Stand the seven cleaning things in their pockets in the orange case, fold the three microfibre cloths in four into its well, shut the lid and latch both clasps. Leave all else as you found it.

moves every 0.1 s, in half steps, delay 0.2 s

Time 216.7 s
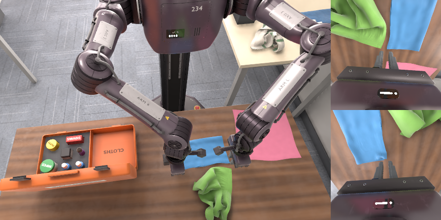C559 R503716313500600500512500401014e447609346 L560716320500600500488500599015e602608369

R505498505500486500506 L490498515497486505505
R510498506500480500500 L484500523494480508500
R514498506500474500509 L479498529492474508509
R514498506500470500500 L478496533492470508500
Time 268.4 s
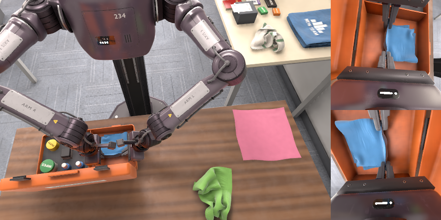C559 R426725327504600509512509401003e366614344 L449724330442581501488491599003e543626363

hold
L501500502500500500500
hold
hold
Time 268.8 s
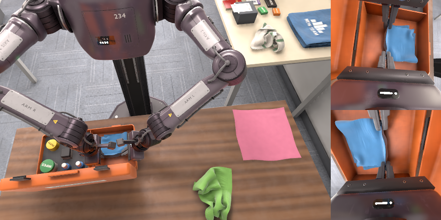C559 R426726327504599509512509401013e366615344 L449724330442581500488491599015e544626364

hold
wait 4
R502496501
hold
hold
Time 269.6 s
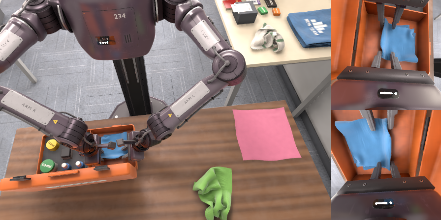C559 R426725327504600509512509401025e366614344 L449724330442581500488491599026e543626363

hold
R500488500494500500500 L500488500494500500500
R501478498489500499500e488482503 L501476498487500499500
R501466498485500498500e485474506 L501466498485500498500
R502458499483500498500 L506458500482500497500
